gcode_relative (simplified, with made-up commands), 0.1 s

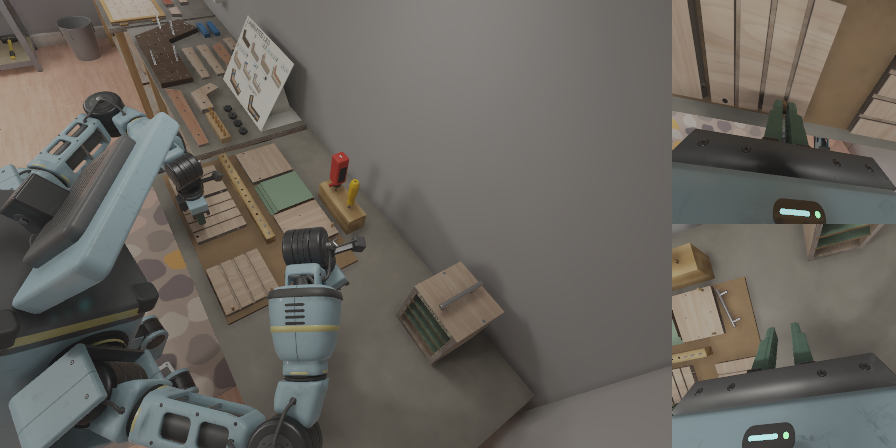R 546 -324 242, 40 -6 -92, -16 -99 0, 20. L 425 139 71, 1 0 -100, -16 -99 0, 6. Base. Camera 243 -559 944, 46 40 -79, 75 -65 11

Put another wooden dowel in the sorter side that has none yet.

T2 G91 G1 X-8.4 Y-5.0 Z-2.8 A0.0 B0.0 C0.0 S0.0
